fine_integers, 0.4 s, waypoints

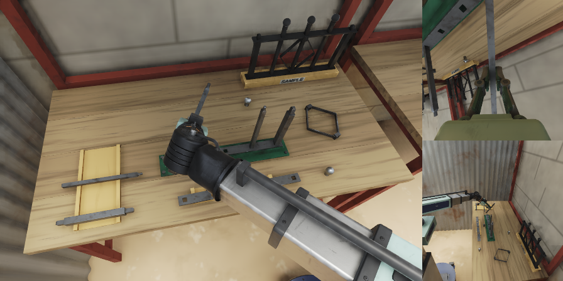R 421 -641 202, -15 -74 -66, 87 -42 27, 12. Base. Camera 461 -245 761, -12 -51 -85, -98 19 3
42081,-64068,20179,21041,11544,-6988,1150,0,0,0

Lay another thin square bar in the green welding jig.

33703,-62586,18082,15447,13595,-10006,0,4,1,0
